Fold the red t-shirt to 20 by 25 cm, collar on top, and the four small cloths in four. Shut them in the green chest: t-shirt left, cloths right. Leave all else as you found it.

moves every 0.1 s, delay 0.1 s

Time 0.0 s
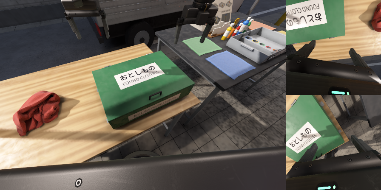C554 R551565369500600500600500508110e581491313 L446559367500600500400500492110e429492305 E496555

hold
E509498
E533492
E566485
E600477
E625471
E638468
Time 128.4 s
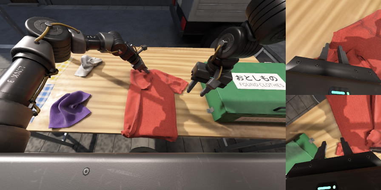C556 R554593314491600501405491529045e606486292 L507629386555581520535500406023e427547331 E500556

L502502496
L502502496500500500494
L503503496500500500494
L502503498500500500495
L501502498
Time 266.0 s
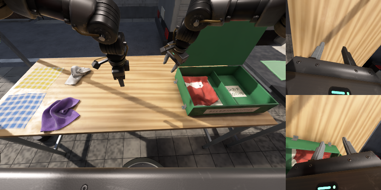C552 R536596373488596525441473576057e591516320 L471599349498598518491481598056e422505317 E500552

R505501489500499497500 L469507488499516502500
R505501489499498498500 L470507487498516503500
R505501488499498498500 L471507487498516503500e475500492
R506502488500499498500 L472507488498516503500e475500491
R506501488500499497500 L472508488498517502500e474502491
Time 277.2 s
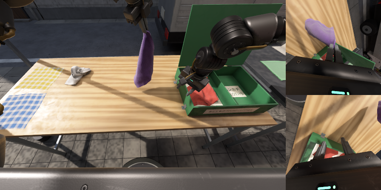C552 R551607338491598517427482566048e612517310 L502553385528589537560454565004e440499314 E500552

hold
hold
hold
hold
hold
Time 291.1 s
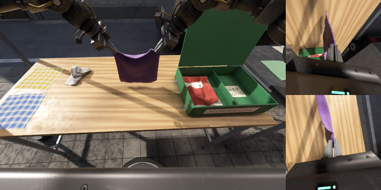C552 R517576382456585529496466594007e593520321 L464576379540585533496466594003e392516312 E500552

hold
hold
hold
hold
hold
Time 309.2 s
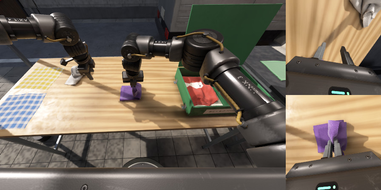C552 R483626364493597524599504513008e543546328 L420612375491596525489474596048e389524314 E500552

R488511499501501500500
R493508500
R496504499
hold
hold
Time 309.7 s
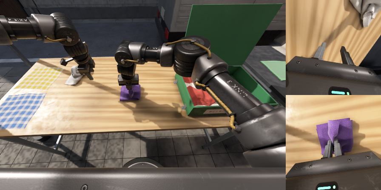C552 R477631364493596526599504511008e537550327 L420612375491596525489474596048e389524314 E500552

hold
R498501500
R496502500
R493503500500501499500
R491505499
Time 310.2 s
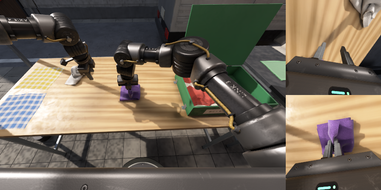C552 R476632364493596526599504511008e536550326 L420612375491596525489474596048e389524314 E500552

R490506499
R491507499500501500500
R492507500
R493508500
R495507500
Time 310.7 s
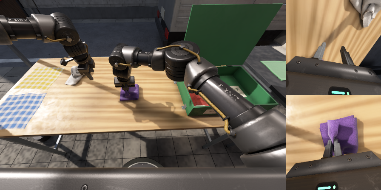C552 R471635364494597525599503510008e530553324 L420612375491596525489474596048e389524314 E500552

R497505500
hold
hold
hold
R497499498500500501518
R494499497
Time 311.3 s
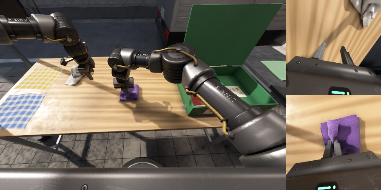C552 R470637364494597525599503510008e528554323 L420612375491596525489474596048e389524314 E500552

R491499493501500503500
R489499490502500504500
R487497488501500505500
R485496489500500506500
R487494492500500505500e502497501
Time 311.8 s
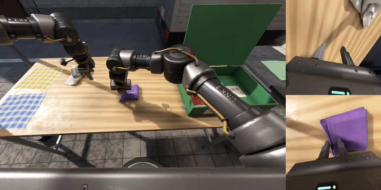C552 R465636359488596527599510510026e529555324 L420612375491596525489474596048e389524314 E500552

R491493495500500504503e503494501
R497489498
R501487500499500501504
R502484500
R503483501499500500500
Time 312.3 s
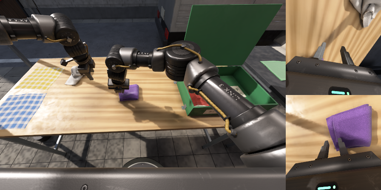C552 R462631358484595526598514510030e530552324 L420612375491596525489474596048e389524314 E500552

R503485501499500500500
R503490501
R502494500
R501498500
hold
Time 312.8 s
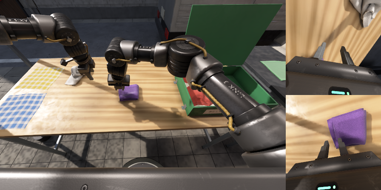C552 R463626358484595525598514510030e532549325 L420612375491596525489474596048e389524314 E500552

hold
R505500502499500500503
R512500504498500499509
R520500506498499498500
R525501507497499498505
R528502508496499498500
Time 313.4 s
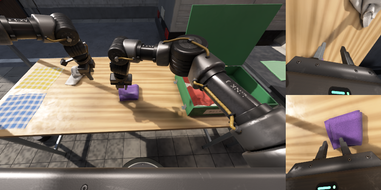C552 R467626359485596523599513510039e534548326 L420612375491596525489474596048e389524314 E500552

R528502507496500498506
R530503506497500499500
R531504505497500499505e527500506
R531507505496500500500e526501505
R528510505496501500500
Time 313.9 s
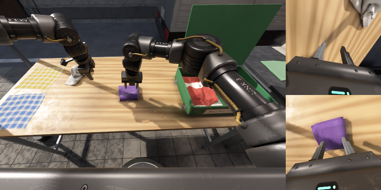C552 R482627363487598518599511510055e546549329 L420612375491596525489474596048e389524314 E500552

R519515504496501500500
R511519502497500499500
R504518502
R501513501499500500500
R501507500
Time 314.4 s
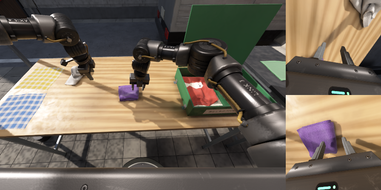C552 R491635365488598512599511509055e552553330 L420612374491596525489474596048e389525314 E500552

R501502500
hold
hold
hold
R499502500
R499506500
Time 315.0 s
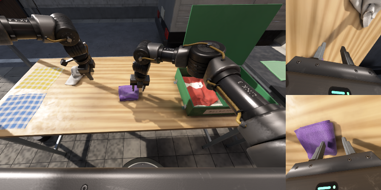C552 R491637365487599511599512508055e552555330 L420612375491596525489474596048e389525314 E500552

R498509499
R498510499
R498510499
R498510499
R498508499
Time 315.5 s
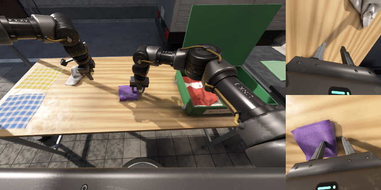C552 R490641365487599511599512508054e551557330 L420612375491596525489474596048e389525314 E500552

R499505499
hold
hold
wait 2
R498502499500500500488
R496502499
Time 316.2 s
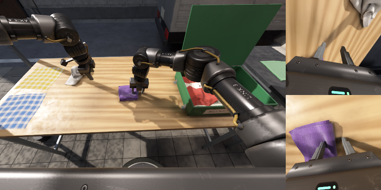C552 R490643365487598512599512508054e550559330 L420612375491596525489474596048e389525314 E500552

R494502499500500499474
R494502499
R495502500500500499479
R495502500
R495503500499500499492
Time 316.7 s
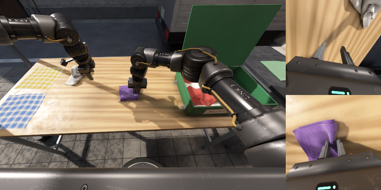C552 R487642365487598512599512508016e548559329 L420612375491596525489474596048e389525314 E500552

R493503500499500500492
R494503499500500500494
R496502499500499500495
R498502499500499500495
R499503499500500500495
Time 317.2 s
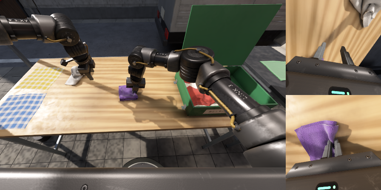C552 R485642365487598512599512508009e545558329 L420612375491596525489474596048e389525314 E500552

hold
hold
hold
hold
R498495500500499499500
R497488499500498499500
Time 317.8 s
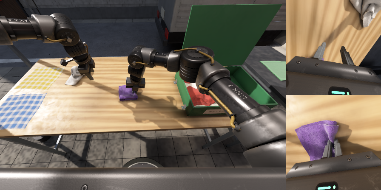C552 R485642365487598512599512508009e545558329 L420612375491596525489474596048e389525314 E500552

R496478499501497498500
R497470499503496497500
R499465500505493496500
R502465500506490496500
R505466499507488496500e505464499
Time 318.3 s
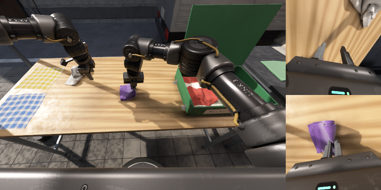C552 R484629364491598516598506517008e543550328 L420612375491596525489474596048e389524314 E500552

R508466499507487495500e507457497
R512466498507486495500e510457496
R514467497507485495500e515464496
R518468497508485495500e520468496
R519470497507486496500e520469495
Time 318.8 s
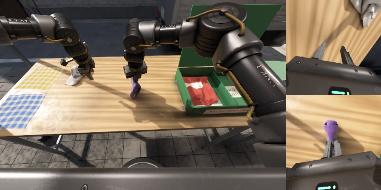C552 R489612364494596527592495540008e548532327 L420612375491596525489474596048e389525314 E500552

R516477497506489497500e517472494
R511485498504493497500e510479494
R505493499e504490497
R502497500500499499500e501496499
hold
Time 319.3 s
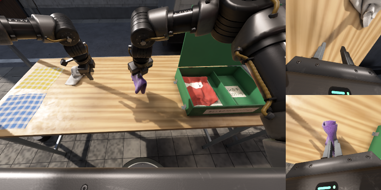C552 R495603363494594534585488551008e555520325 L420612375491596525489474596048e389525314 E500552

R501501500500499500500
hold
hold
hold
hold
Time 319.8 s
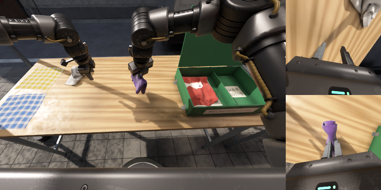C552 R495603363493594533585488551008e555520325 L420613375491596525489474596048e389525314 E500552

hold
hold
hold
hold
hold
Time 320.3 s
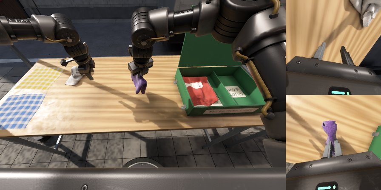C552 R495603363493594533585488551008e555520325 L420613375491596525489474596048e389525314 E500552

hold
hold
hold
hold
hold
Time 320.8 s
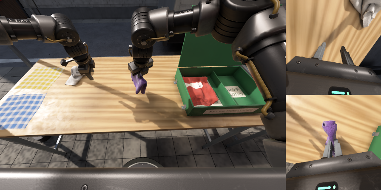C552 R495603363493594533585488551008e555520325 L420613375491596525489474596048e389525314 E500552

hold
hold
hold
hold
hold
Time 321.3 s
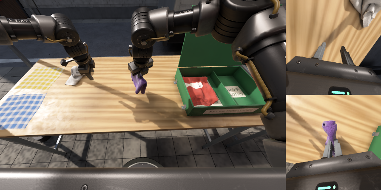C552 R495603363493594533585488551008e555520325 L420613375491596525489474596048e389525314 E500552

hold
hold
hold
hold
hold
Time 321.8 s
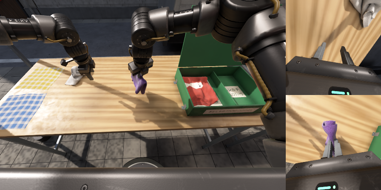C552 R495603363493594533585488551008e555520325 L420613375491596525489474596048e389525314 E500552

hold
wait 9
R508495499501497498500
R517491499502494496500
R528486499504491494500
R536483499505489493500
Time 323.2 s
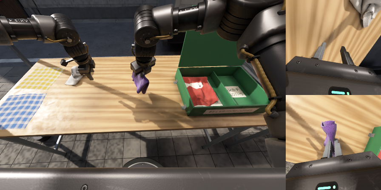C552 R499601362495594535582484555008e558518324 L420613375491596525489474596048e389525314 E500552

R542480499505487492500e533478490
R545480498505486491500
R546481498506486490500
R546483498506486490500
R547485499506486490500
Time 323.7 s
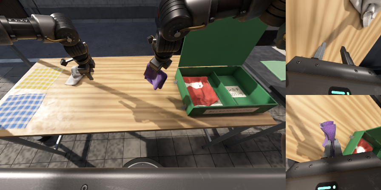C552 R521591362499590543564467570008e575509320 L420612375491596525489474596048e389525314 E500552

R549487499505486490500
R548490499505487491500e541492483
R548492500505488491500e541495482
R548494500504489491500e541499482
R549496500503490492500e542503481
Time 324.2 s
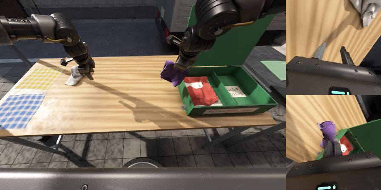C552 R545586362502586552540452578008e596504312 L420612375491596525489474596048e389524314 E500552

R550497500503492492500
R551497500503492493500
R551497500503492492500
R550498500502492492500
R551498501502492492500e538512472
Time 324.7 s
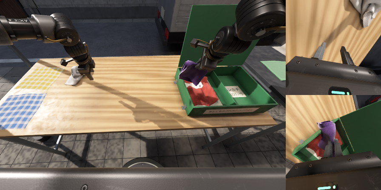C552 R570584362505583556522444580008e618508301 L420612375491596525489474596048e389525314 E500552

R552498501503492493500e538515469
R551498500503492493500e537517468
R551498500503492492500e534519468
R551498500502492492500e531520467
R551499500502493493500e529522467
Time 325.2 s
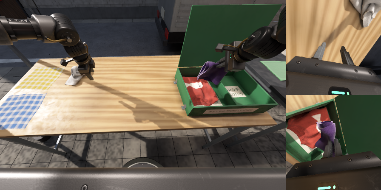C552 R597584362507579561503439579008e637516286 L420612375491596525489474596048e389524314 E500552

R552500499501495494500e527523467
R554500499501496495500e523522468
R558501499500497496500e520523469
R559502499500498497500e517521471
R558504498500498497500
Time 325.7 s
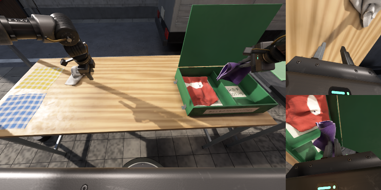C552 R624584362509578562492439579008e650527269 L420612375491596525489474596048e389524314 E500552

R554504497500497496500
R548505497500497496500
R541507497500498496500
R532512498499499497500
R524519498497500498500
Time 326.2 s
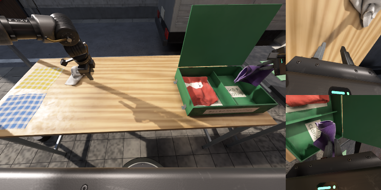C552 R649587361510578562487440578008e655537259 L420612375491596525489474596048e389525314 E500552

R517530498495500499500
R512538497495500499500
R507535498496500499500
R503525498
R501513499499500500500
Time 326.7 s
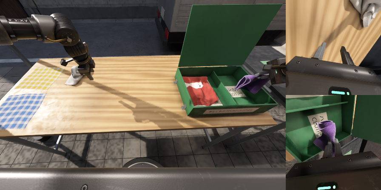C552 R656602360512582556486445583008e655541260 L420612374491596525489474596048e389525314 E500552

R500505499499500500500
hold
hold
hold
hold
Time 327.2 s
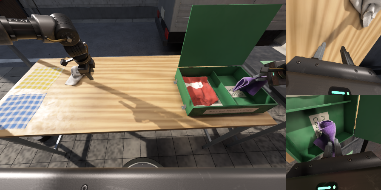C552 R657605360512582556486446583008e656541261 L420612375491596525489474596048e389524314 E500552

hold
hold
hold
hold
hold
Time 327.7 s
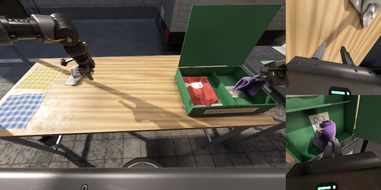C552 R657605360512582556486446583008e655541261 L420612375491596525489474596048e389525314 E500552

hold
hold
hold
hold
hold
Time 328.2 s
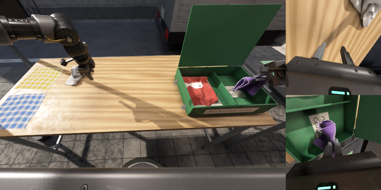C552 R657605360511582556486446583008e655541261 L420612375491596525489474596048e389525314 E500552

hold
hold
hold
R500504500499500501500
R500509501499500502500
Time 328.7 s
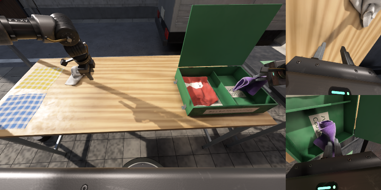C552 R657605360511582556486446583008e655541261 L420612375491596525489474596048e389525314 E500552

R500514504498500503500
R500517506498500504500
R500518507498500505500
R500519508499501504500
R500517511499501503500e496506514
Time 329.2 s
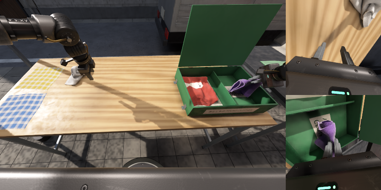C552 R657613362506584553490447585008e655542264 L420612374491596525489474596048e389524314 E500552

R499516514e495508516
R499515516500500501500
R498514518500500501500
R499512519
R499512520500500501500
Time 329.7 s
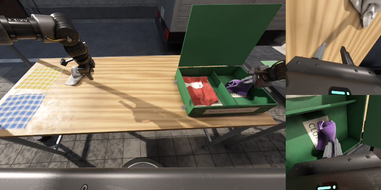C552 R656621370504585553492448585008e652545273 L420612375491596525489474596048e389524314 E500552

R499513520500500501500
R499513519500500501500
R499512519500500501500
R499511519
R498511519501500501500
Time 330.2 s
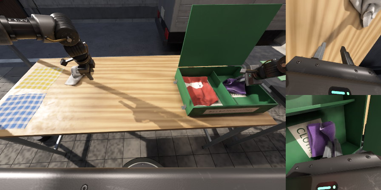C552 R656627380502585553493447585008e646548284 L420612375491596525489474596048e389524314 E500552

R498511519
R499512519
R499511519500500501500
R499510517
R499509515
